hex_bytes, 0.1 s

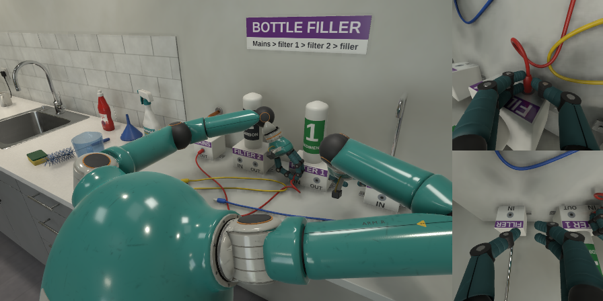R 328 488 724, 44 72 53, -81 7 58, 22, tips 0 -20 145, 12 19 146, -12 19 146. L 207 581 914, 43 86 -29, -69 51 51, 7, tips 0 13 144, 12 -11 146, -12 -12 146. Base. Camera 628, -3 46 89, 100 6 0

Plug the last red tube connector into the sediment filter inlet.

800800800800800800D1180080080080080080080080080084F7F8802800800800FFF8008008008008008008008008008067FF800
